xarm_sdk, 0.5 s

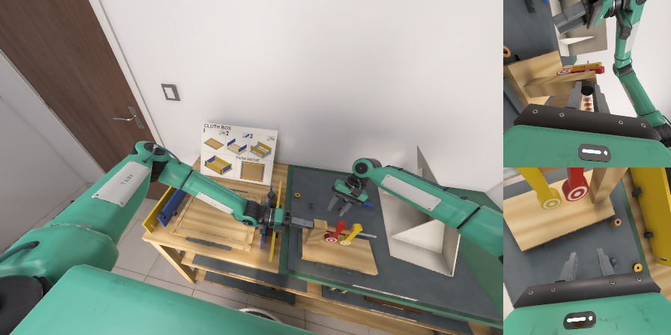R 588 -236 118, -28 24 -93, 20 96 18, 38. L 462 -111 173, 1 -100 -3, -31 -3 95, 22. Base. Camera 137 17 720, 71 16 -69, 22 -98 0
right.set_servo_cartesian([587.7, -235.6, 118.2, 168.9, -18.6, 171.6])
right.set_gripper_position(295)
left.set_servo_cartesian([462.3, -110.8, 172.6, 91.7, -18.0, -0.2])
left.set_gripper_position(174)
base.move(0.0, 0.0, 0.0)

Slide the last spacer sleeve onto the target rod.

right.set_servo_cartesian([589.7, -144.6, 73.8, 177.0, -49.5, 167.5])
left.set_servo_cartesian([462.4, -110.0, 173.1, 91.4, -18.0, -0.1])
left.set_gripper_position(3)
base.move(-0.1, 0.1, 0.0)
